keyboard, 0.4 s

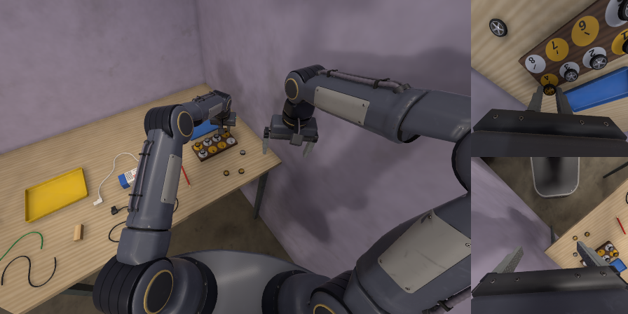R 149 466 373, 0 100 0, -99 0 11, 110. L -51 683 684, 3 95 30, -99 0 11, 25. Camera 740, 0 80 60, 100 0 0

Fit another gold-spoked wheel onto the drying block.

L> d1 r3 k4 x4
